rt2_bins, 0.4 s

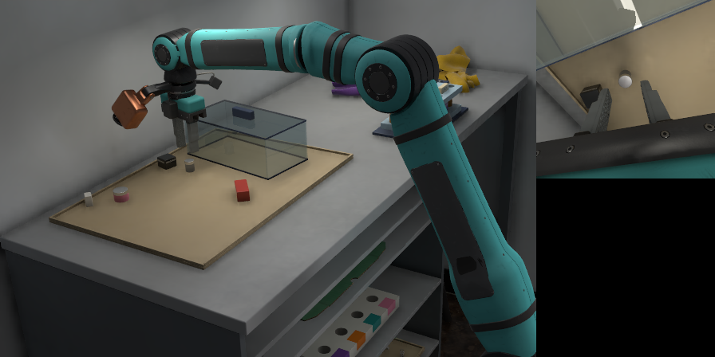R 867 -131 73, 0 -1 -100, -94 33 0, 41. Base. Camera -153 1224 735, 47 -78 -41, -87 -49 -6

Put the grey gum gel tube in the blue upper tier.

0 128 128 124 128 128 128 160 128 128 128
